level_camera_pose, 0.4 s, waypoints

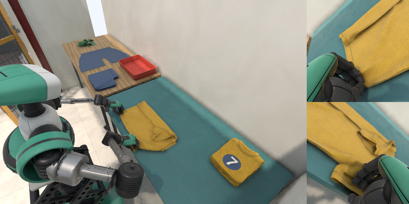R -162 901 599, 6 100 4, 84 -7 54, 17, tips 15 32 125, 21 63 125, 4 63 125, -12 61 122, -28 64 109. L -283 903 895, 7 100 4, -84 8 -54, 0, tips 18 -47 119, 21 -60 124, 4 -56 123, -13 -57 122, -28 -59 109. Base. Camera 1717, -1 66 75, 100 2 0
R459725400506600504584493554017t500500500i500500500m500500500r500500500l500500500 L429726474507600504416508446000t500500500i500500500m500500500r500500500l500500500 B500500500

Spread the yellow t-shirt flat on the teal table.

R460726400505600503584494554000t502519494i500488497m500493499r500493500l500492500 L430726475506600504416508446000t502480490i499519493m501507498r500503500l500503500
